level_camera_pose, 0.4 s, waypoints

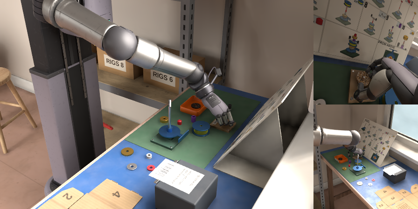R 222 636 956, 35 93 15, 41 -1 -91, 20, tips 13 15 91, 14 59 92, 5 36 62, -8 34 55. Base. Camera 652, -1 51 86, 100 1 0
R556659489535593515541499409020t500500500i500500500m500500500r500500500 B500500500

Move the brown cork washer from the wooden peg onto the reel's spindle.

R556659489535593515541499409004t501506498i501494498m500500498r500500498
